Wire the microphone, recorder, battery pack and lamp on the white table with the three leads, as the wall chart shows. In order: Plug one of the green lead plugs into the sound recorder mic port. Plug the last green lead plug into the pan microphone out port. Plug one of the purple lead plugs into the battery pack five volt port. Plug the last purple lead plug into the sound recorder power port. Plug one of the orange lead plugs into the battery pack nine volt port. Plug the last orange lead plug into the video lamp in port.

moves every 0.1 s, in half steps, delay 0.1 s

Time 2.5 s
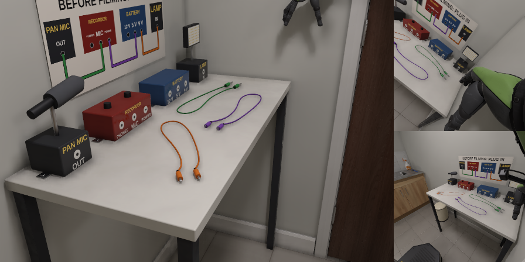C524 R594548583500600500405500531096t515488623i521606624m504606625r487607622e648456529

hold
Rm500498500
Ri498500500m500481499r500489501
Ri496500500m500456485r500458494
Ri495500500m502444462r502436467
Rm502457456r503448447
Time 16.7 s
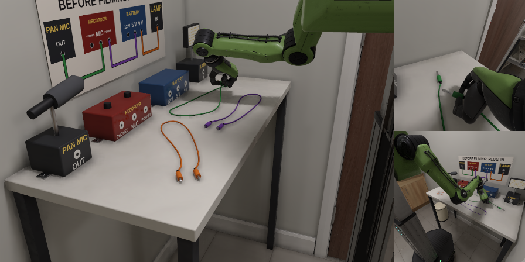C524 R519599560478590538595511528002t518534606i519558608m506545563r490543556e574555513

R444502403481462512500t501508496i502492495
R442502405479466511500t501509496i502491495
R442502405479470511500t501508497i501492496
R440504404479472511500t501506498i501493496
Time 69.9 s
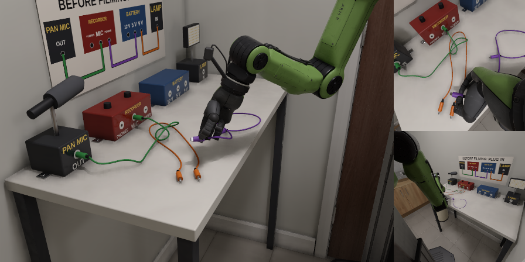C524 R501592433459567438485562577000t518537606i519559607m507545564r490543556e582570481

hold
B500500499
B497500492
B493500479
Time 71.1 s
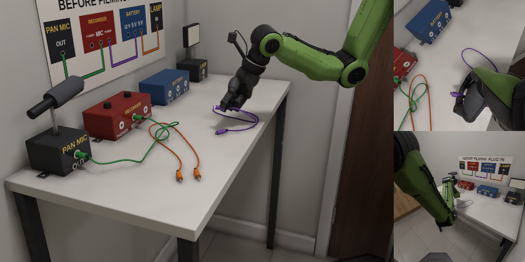C524 R517592486441568455511562578000t518537606i519559607m507545564r490543557e607570503

B482501444
B487501457
B491500471
R496502499 B496500487
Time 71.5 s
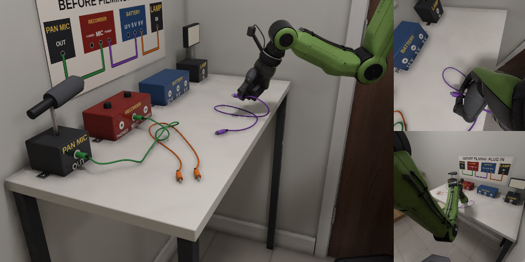C524 R532592508435567465524562575000t518537606i519559607m507545564r490543557e626570512

R497500497 B504500497
R497500497 B517500501
B532500501
B544500501
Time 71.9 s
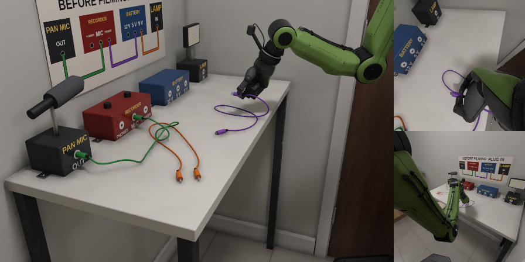C524 R526592508434567465524562575000t518537606i519559608m507545564r490543557e620570512

B554500501
B560500501
B562500500
B560500500
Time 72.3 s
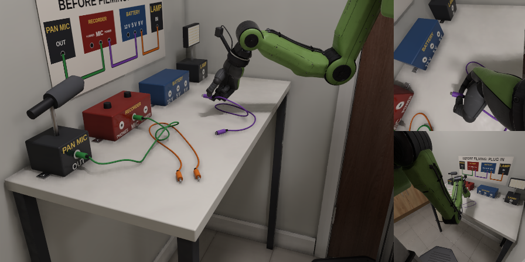C524 R501592506435567465524562575000t518537606i519559608m507545564r490543557e595570510

B554500500
B546500500
B534500500
B520500500
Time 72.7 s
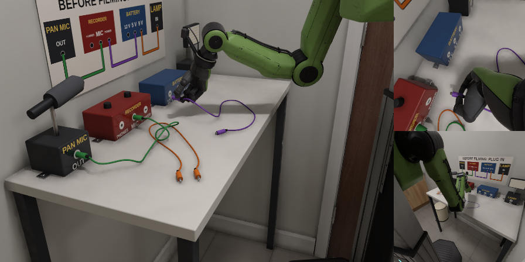C524 R480593505435568465524562575000t518537606i519559608m507545564r490543557e575570509

B507500503
B500500515
B499500532
R499500498 B499500549
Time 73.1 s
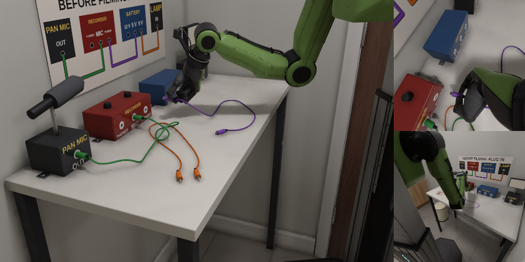C524 R478592501436567463522562576000t518537606i519559608m507545564r490543557e572570508

R495502497 B500500559
B500500562
B500500555
B500500543
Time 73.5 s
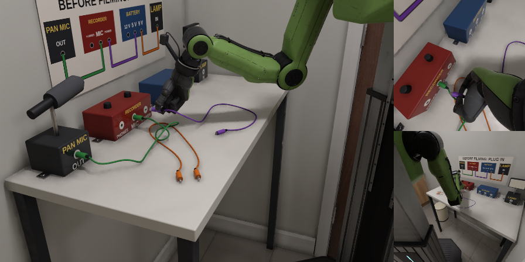C524 R470593475444568452507562578000t518537606i519559608m507545564r490543557e562570500

B500500525
hold
R501500502
hold
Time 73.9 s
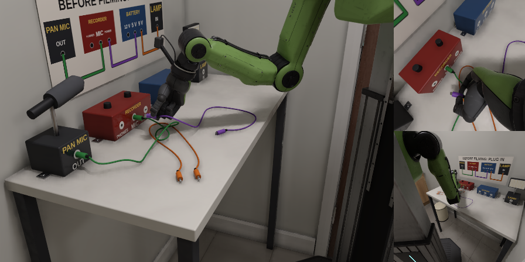C524 R469592469446568450504562579000t518537606i519559608m507545564r490543557e560570498

hold
hold
hold
R502500509507488504500
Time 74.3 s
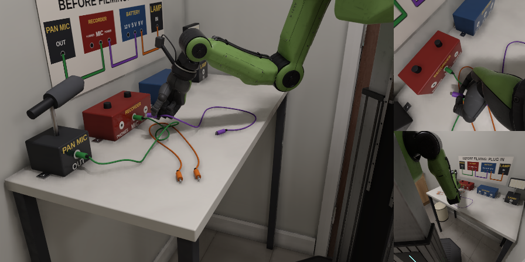C524 R470592470446568450504562579000t518537606i519559608m507545564r490543557e560570498

R506500518515474506500
R510502525524460510500
R509502529530452512500
R510502534534448513500
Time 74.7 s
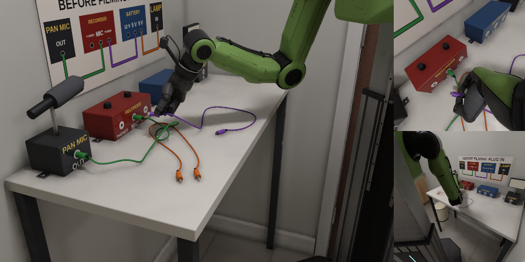C524 R472593475455573448478548585000t518537606i519559608m507545564r490543557e564569505

R510502534536448513500t501504498i500496498
R511502532536448513500
R509502531536448511500t502505498r500500499
R509502531538450512500t501504498m500500499
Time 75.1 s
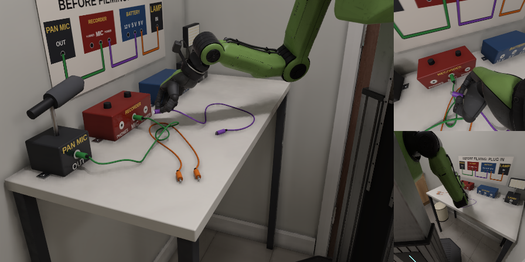C524 R474594482467583454443521579000t519537606i518559607m507545564r490543557e570567516

R509500529538450512500
R509500529541450510500t500505498i501495498
R509502529541452510500t500506497i501494497
R509502529541452510500t500505498i501495498
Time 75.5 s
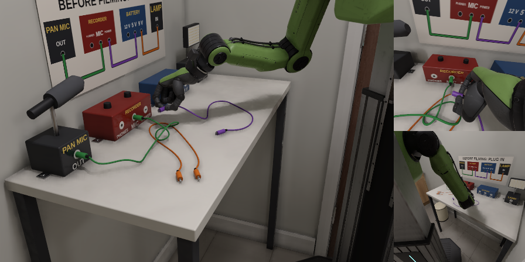C524 R476594489475592469417496555000t519537606i518559607m507545563r490543556e573562527

R510502527541452510500t500506497i501494497
R508500527541452508500t500507497
R508500527543452509500t500508496i501493496
R510502527543452509500t500507497
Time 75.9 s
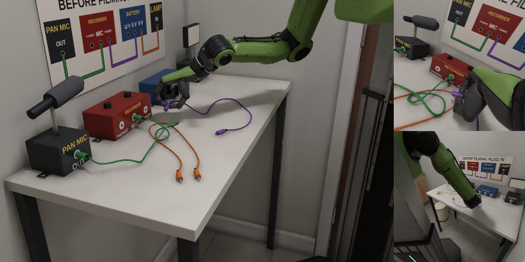C524 R478595495476597490404478518000t519538606i518559608m507545563r490543556e576556537

R510502527541452508500t501507496
R510502525541454508500
R508500525543452509500t501505497i501494497
R508502525543452509500t500503498i501497498
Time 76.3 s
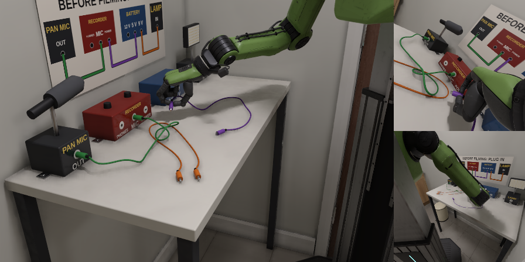C524 R480595501470595509406472482000t519538606i518559607m507545563r490543556e577550543

R510502525543452509500
R510502525541454508500
R508502525541454508500
R508502525541452508500t500503499m500500501
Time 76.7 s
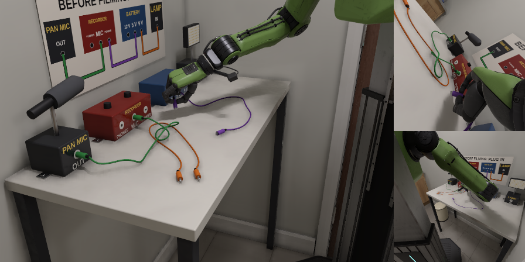C524 R481595507458587525421478442000t519537606i519559607m507545563r490543556e577541552

R510502525543452509500
R510502525541452508500
R511502523539452508500
R509500523539450508500
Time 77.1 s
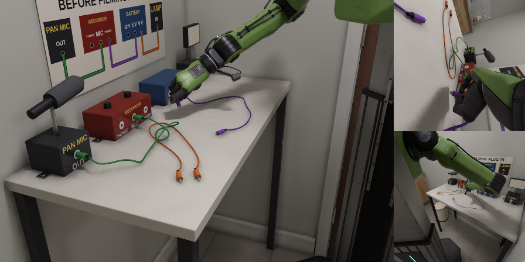C524 R482595513439573532452499412000t519537606i519559607m507545564r490543556e574528560

R509502523539450508500
R509502523539448508500
R509502523537448507500
R509500523536448505500
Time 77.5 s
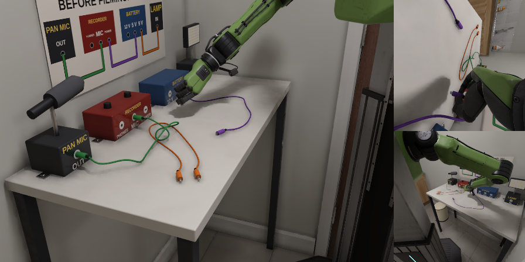C524 R483595517425561526483521404000t519537606i519559607m507545564r490543556e570519564

R507500520536448505500
R508500518534446504500
R506502516532444504500
R506506518523442506500
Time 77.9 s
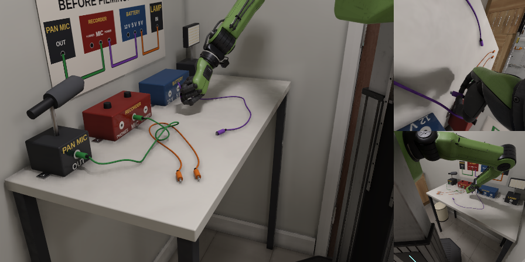C524 R485595521415552506524548415000t519537606i519559607m507545564r490543556e558503567

R506508524514440510500t499503499
R511504532506442516500r500500501
R513500536502446523500
R517500546501454537500
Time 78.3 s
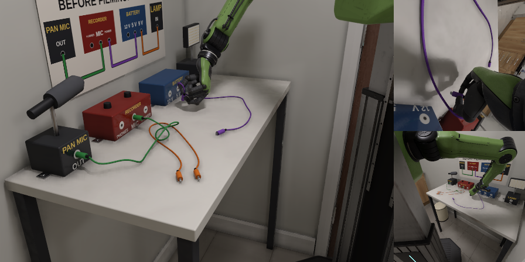C524 R487596526414543472549558435000t518537606i519559607m507545564r490543557e555500566

R520502552504464550500t500504498i500496499
R522506553508470558500t500505497i500495498m500500499r500500499
R520506551514474557500t500506497i501494498
R518506550521476557500t500507497i501493497
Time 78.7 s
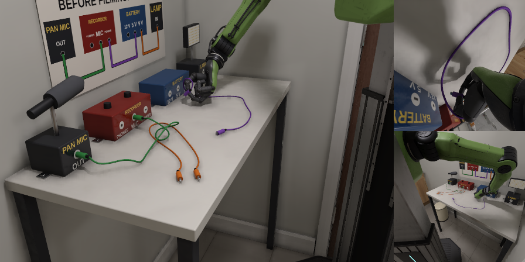C524 R491595537413511453537578450000t518537606i518559607m507545563r490543556e568510567

R517506548527478554500t500508496i501493496
R517506548534478552500t500507496
R515506545536480546500t500504498i501496498
R510510534524490527500t501506497i501496497
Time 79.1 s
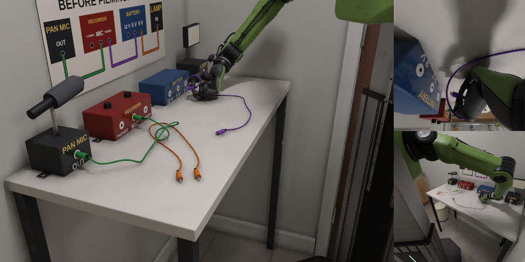C524 R495594545422491438510596474000t518535606i518556608m507545563r490543556e574517565

R503512519510498511500t501509496i501495497
Rt501511495i501495496
Rt501512494i502494495
R499510512503500503500t501514494i502493495
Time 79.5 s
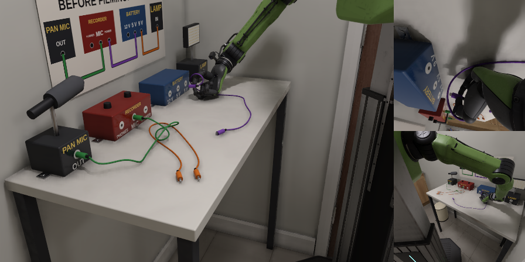C524 R495595546423491437507597477000t518534607i519555609m507545563r490543556e574518565

R502510517508498508500
R504510524513494514500i502493494
R505510522512496511500t501515493i502493493
hold
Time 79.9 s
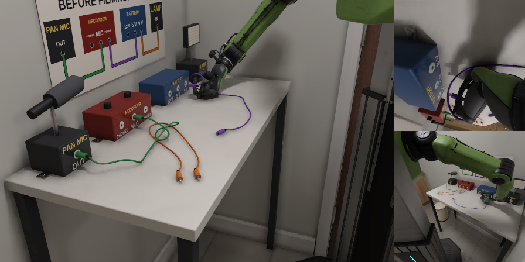C524 R496595548426491433502599484001t518534608i519554609m507545563r490543556e574518565

hold
hold
hold
hold
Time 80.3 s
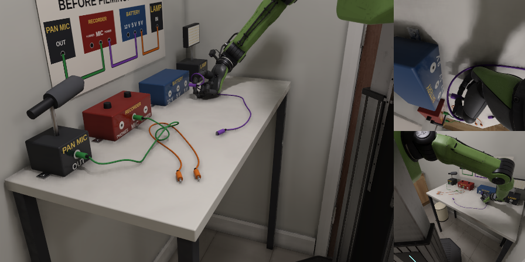C524 R496595548426491433502599484001t518533608i520554609m507545563r490543556e574518565

hold
R504506509499498504500t501514493i501494494m500500501r500500501
R506502508499494504500t500506497i500501496m500499505r500499504
R506498508500494502500t499497498i498510498m500499509r500500507
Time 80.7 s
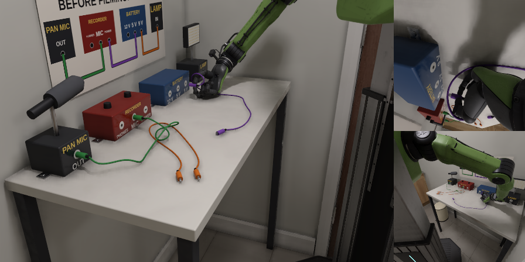C524 R496595548428490432502599484001t518534608i520554609m507544564r490543557e574518565

R507496506500494502500t499493499i498513499m499501508r500498509
R508496502t499491499i498515500m499500506
R508500502498500500500i497516501m500500504
Rt500498500i497515501
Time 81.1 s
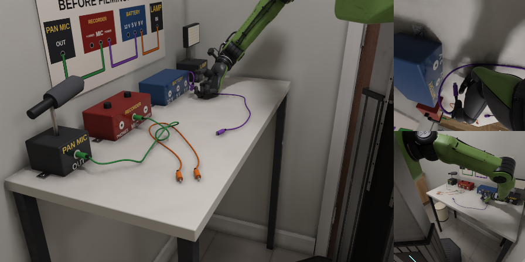C524 R497593548430490429501599485012t517526606i519561606m506544573r490541566e573516566

Ri496514501
Ri496514501
Ri496515501
Ri496515501
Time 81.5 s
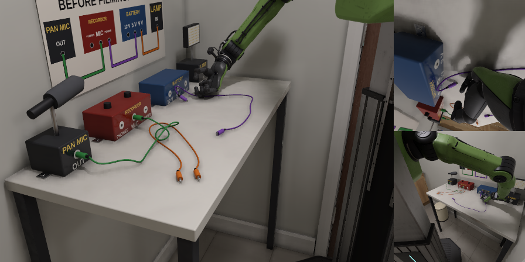C524 R496593548430490429501599485013t517526607i518564607m507544575r490541566e573516566

R508508502t500503500i498507502
R513504499494498499500t500503499i499500500m500500499
R516498494490494499500t501506498i501496498m500500497r500500497
R518486488486488498500t500501500i500501500m499500500r500499500
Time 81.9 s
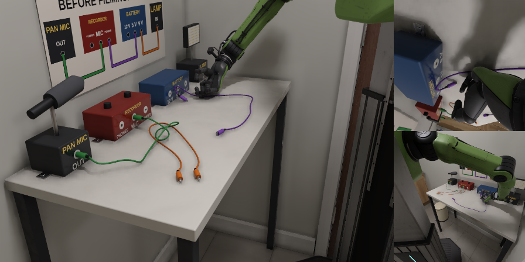C524 R498592547432489427502599483009t517529606i518563607m507544573r490541565e573516566

R517474482485484500500m500500501r500500501
R516466477485482500500r500500502
R514468479487484501500
R512474485489486501500
